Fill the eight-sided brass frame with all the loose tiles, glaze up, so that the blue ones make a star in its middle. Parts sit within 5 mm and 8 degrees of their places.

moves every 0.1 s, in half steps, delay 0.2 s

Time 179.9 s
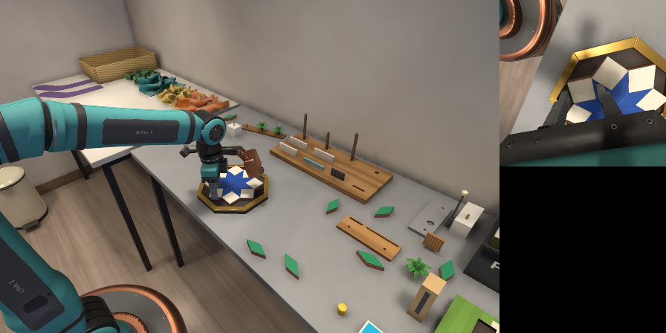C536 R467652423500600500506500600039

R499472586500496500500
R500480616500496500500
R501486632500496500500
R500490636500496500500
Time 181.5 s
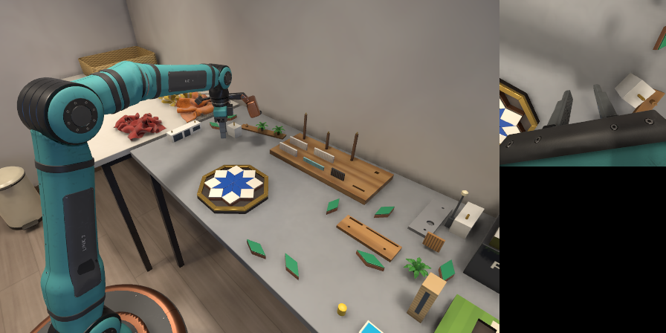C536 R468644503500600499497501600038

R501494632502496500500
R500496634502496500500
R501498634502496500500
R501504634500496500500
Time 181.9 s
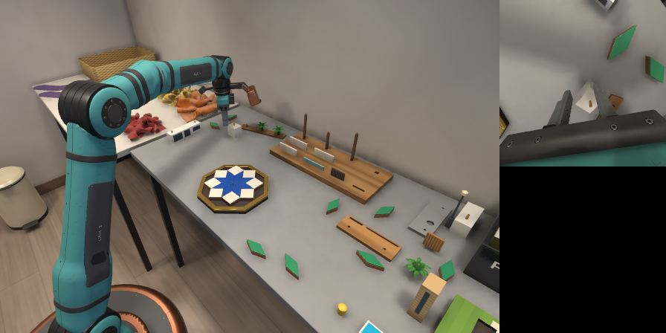C536 R469643527500600500494500600038

R500512632500496500500
R502524622502496500500
R500538608502496500500
R500544580502496500500
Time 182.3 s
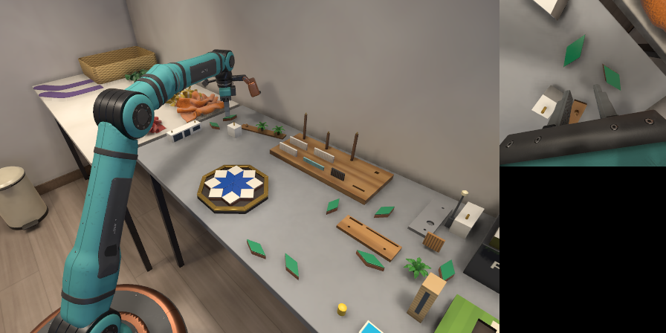C536 R469644550500600499492501600038

R500544550
R500532522
R499516506
hold
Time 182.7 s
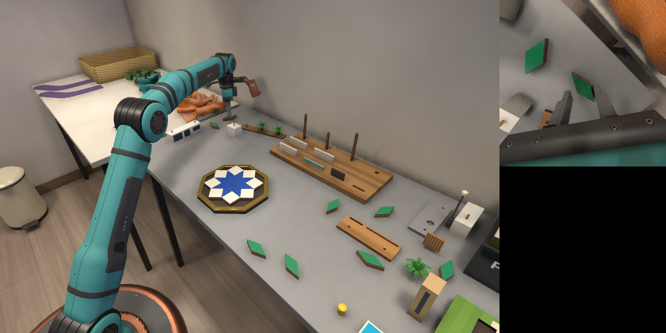C536 R469652564500600500490500599038

hold
hold
R500504496
R501510492
R501512492
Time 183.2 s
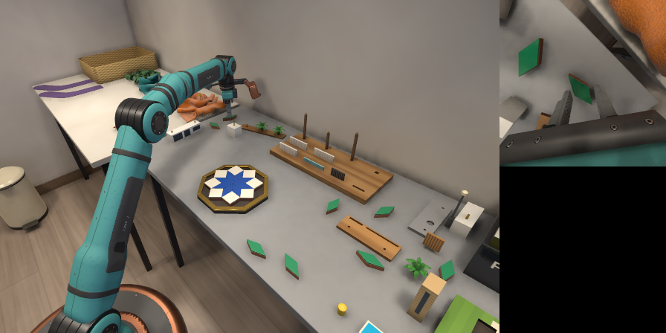C536 R469654564500600500490500599038

R501506494
hold
hold
R498496498500500500487
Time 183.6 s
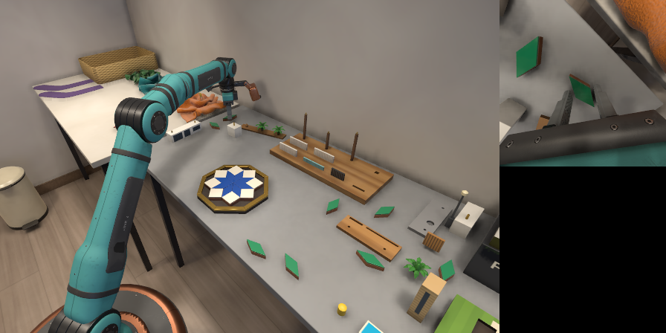C536 R470656564500600500490500599038

R498496498
hold
hold
R500486496
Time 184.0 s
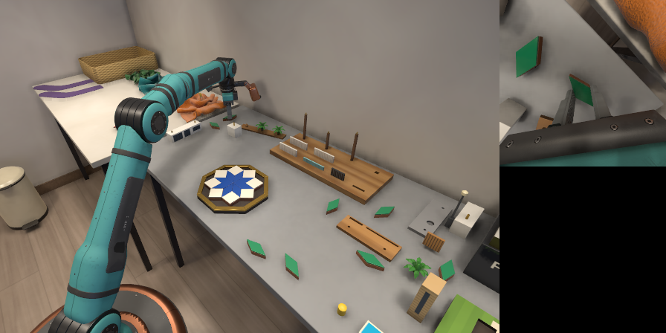C536 R470656564500600500490500599028

R499468494500502500496
R500442476
R501420450500504500500
R501414420500504500500
R501424396500506500500
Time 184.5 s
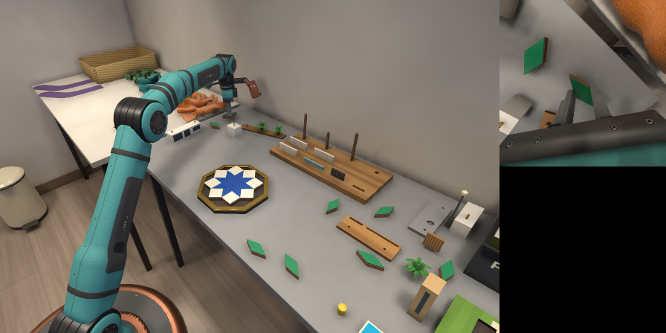C536 R470651562500600500491500600028

R501444382
R503462372500504500500
R504474370500504500500
R504482366500506500500
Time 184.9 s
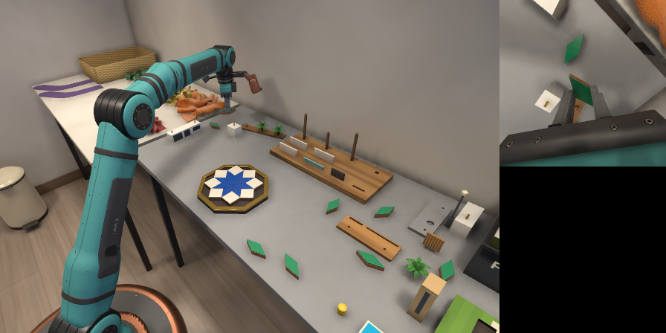C536 R470639545500600500494500600028

R503488366
R502494366500504500500
R503496366498504498500
R502500368498506498500
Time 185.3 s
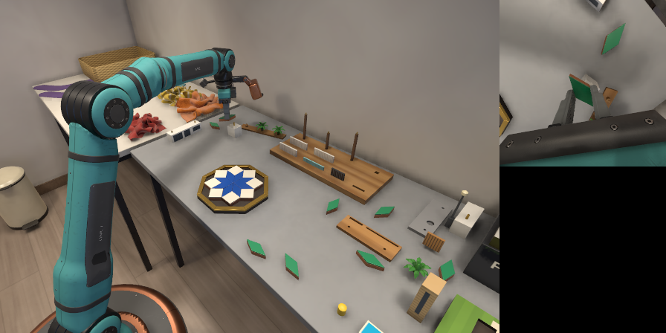C536 R471637522500600500496499600028

R503502366
R504502368500504500500
R503502366500504500500
R504504368500506500500
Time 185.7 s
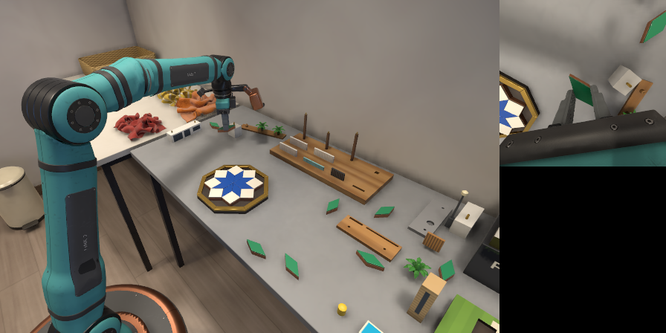C536 R472637499500600500499500600028

R503508366
R504514368500504500500
R503522376500504500500
R501532388498506500500
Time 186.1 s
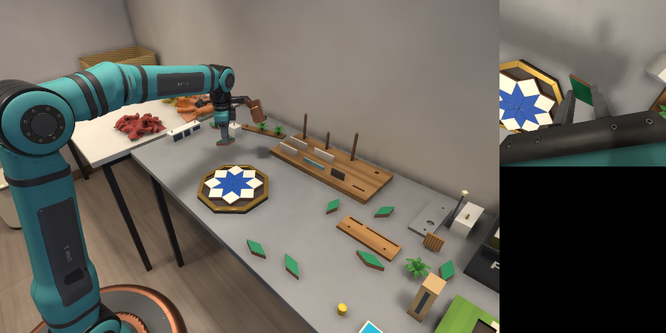C536 R472639477500600500502500600028

R501538414
R502538444498504500500
R501530472
R499516488
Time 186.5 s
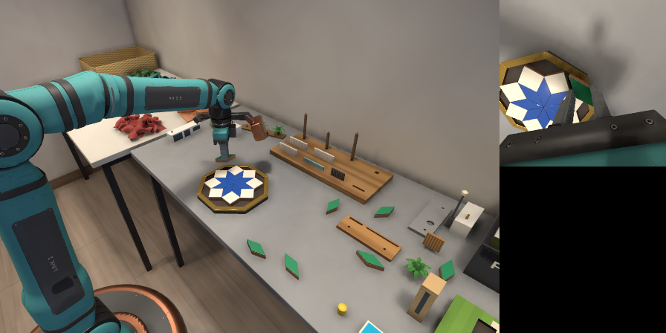C536 R473645459500600500505500600028

hold
hold
hold
hold
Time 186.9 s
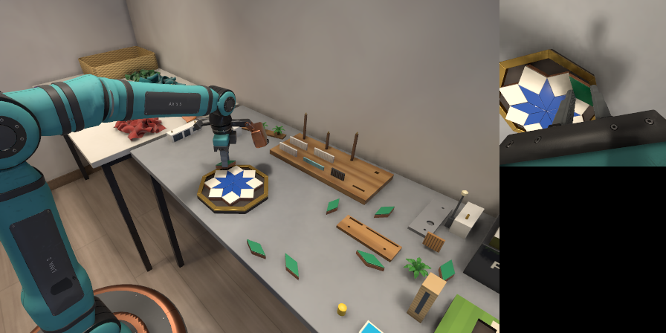C536 R473648457500600500506500600028

R500504498
R500510496
R500512492
R500510492
R500508494
R500510496
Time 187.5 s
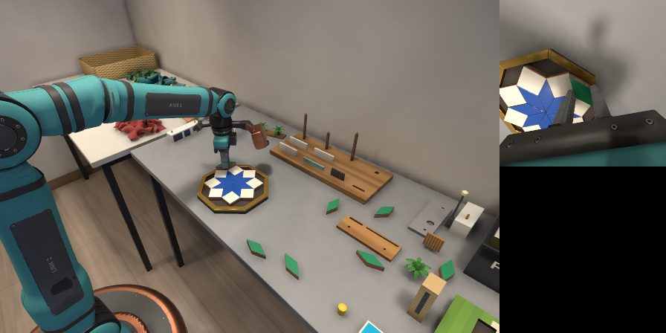C536 R473650456499600500506500600028

R498508498
hold
hold
hold
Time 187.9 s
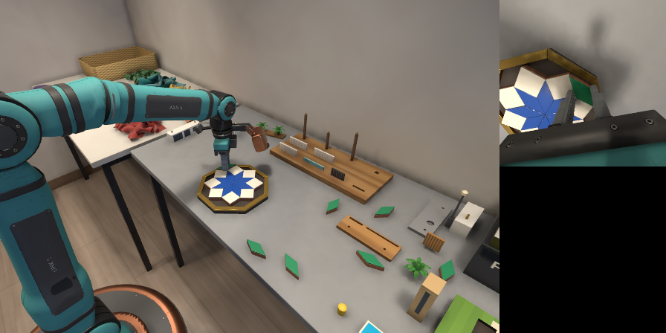C536 R473652456500600500506500600028

R500498496500500500510
R500498496500500500508
hold
hold
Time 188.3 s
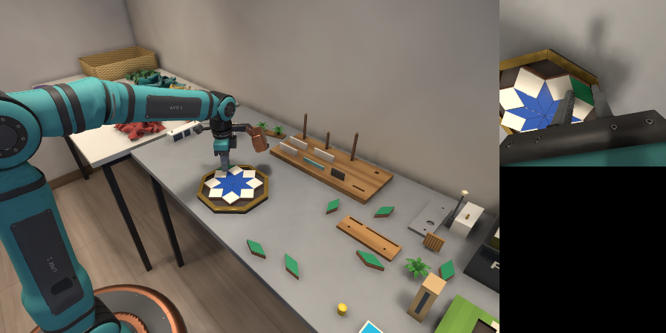C536 R473652456500600500506500600038

R498494500502502498503
R495486512
R492476531500504500500
R485476565500508500500
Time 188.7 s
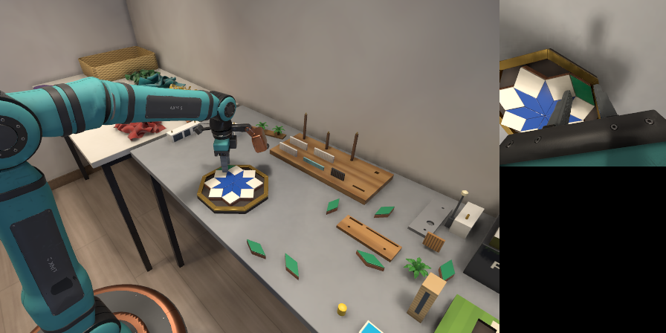C536 R473652456500600500506500600039

R479482596500510500500
R472492617500512500500
R471496622500512500500
R471500622500514500500
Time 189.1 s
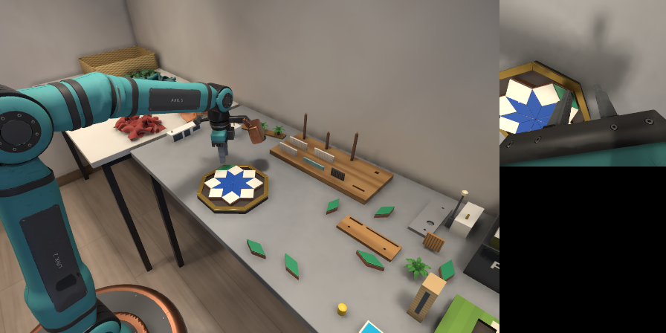C536 R470649468500600500511500599039

R471500621502514500500
R469500623502512502500
R470500624502512502500
R470502624502512502500
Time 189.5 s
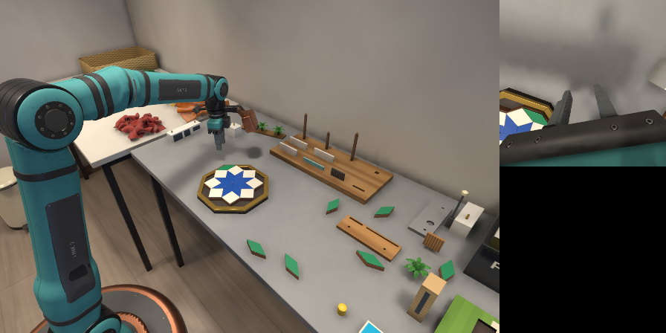C536 R465649489501600499519500598039

R470502623500514500500
R470502623500512500500
R472502621500512500500
R471502623502512499500
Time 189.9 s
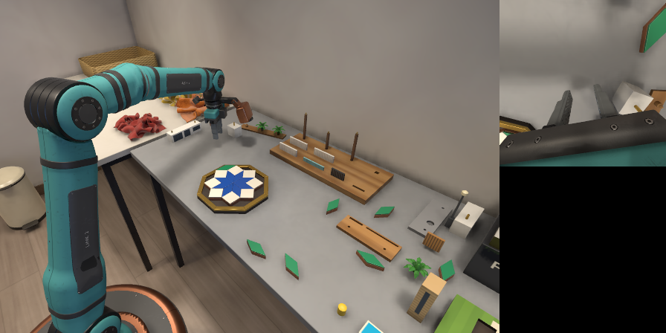C536 R460650511500600499526501596039

R472502621502514501500
R472504614503512501500
R476508602503512501500
R480512573502510499500
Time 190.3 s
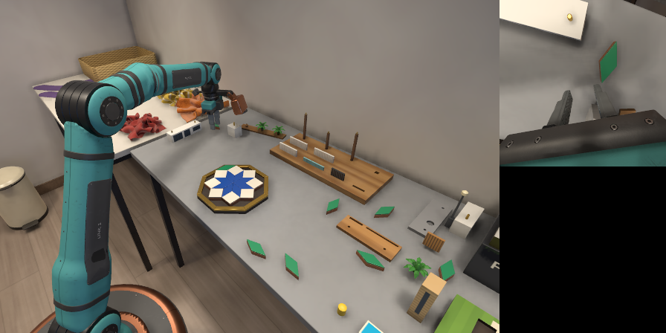C536 R456650532500600500534500594039

R488516546500508500500
R493510520
R497506508
hold
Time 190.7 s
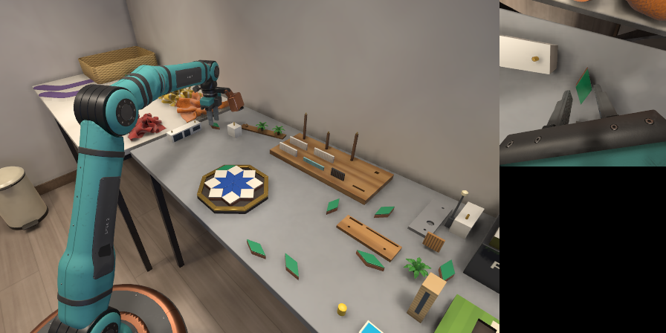C536 R453653545500600500539500592039

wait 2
R500504496
R501510493
R501510493
R500506496
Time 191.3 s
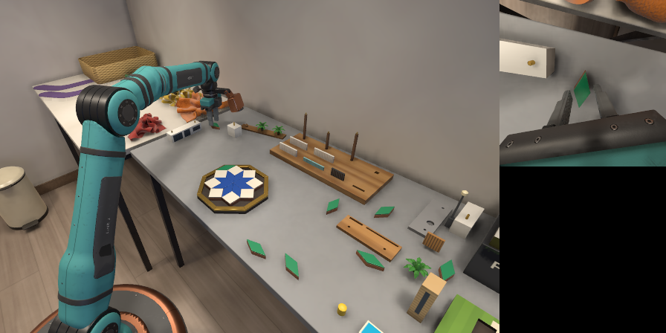C536 R453654546500600500539500592039

hold
hold
R499496498502498499486
hold
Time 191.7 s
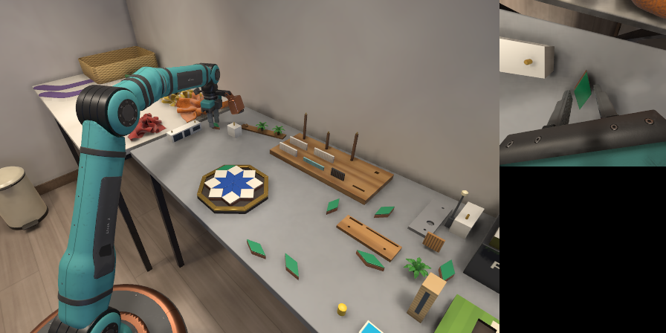C536 R453656545500600500539501592039

hold
hold
R500488494
R502470488500498500496
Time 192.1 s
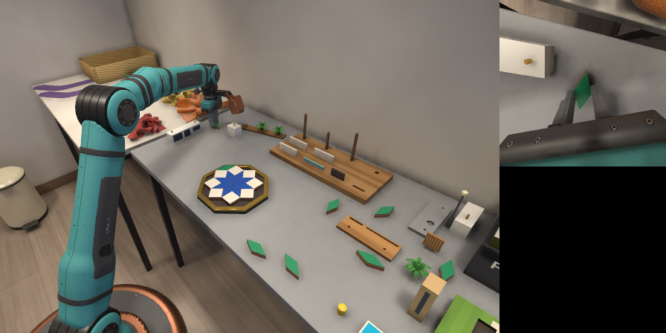C536 R453656545500600500538500592028

R511450469500496500500
R523438441500492500500
R536442412500490500500
R544452393500488500500
